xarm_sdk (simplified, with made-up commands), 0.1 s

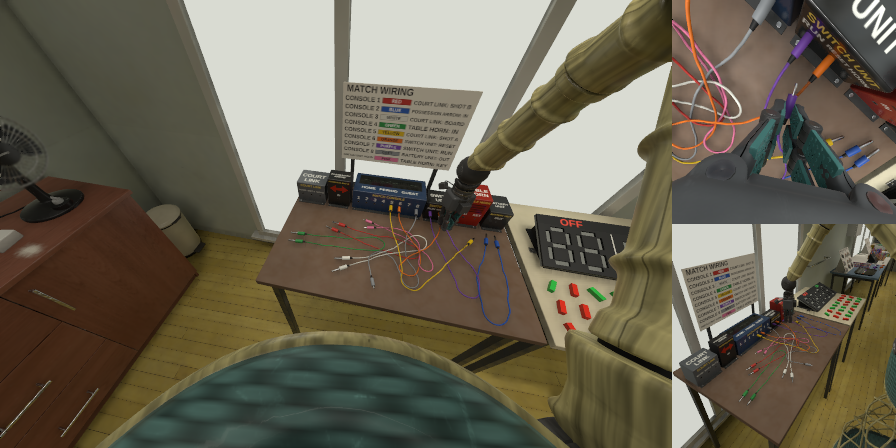R 714 -369 84, 0 0 -100, 22 -97 0, 9. Base. Camera 128 3 698, 67 4 -74, 6 -100 0
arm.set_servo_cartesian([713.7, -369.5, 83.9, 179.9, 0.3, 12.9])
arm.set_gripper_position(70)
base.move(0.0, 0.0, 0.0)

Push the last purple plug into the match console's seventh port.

arm.set_servo_cartesian([726.8, -313.2, 91.2, 180.0, 0.5, 2.5])
arm.set_gripper_position(0)
base.move(0.1, 0.0, 0.0)
